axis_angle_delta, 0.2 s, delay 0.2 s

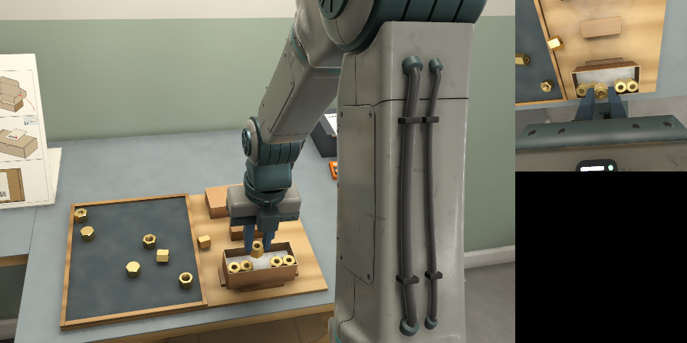R 460 -14 899, 1 1 -100, -4 -100 -1, 21. Base. Camera -36 171 1509, 72 -25 -65, -25 -96 9

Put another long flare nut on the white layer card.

position: -0.8 -1.2 -0.6; rotation: -0.27 0.37 0.89 1.1; gripper: 1.2
base: 0.0 0.0 0.0
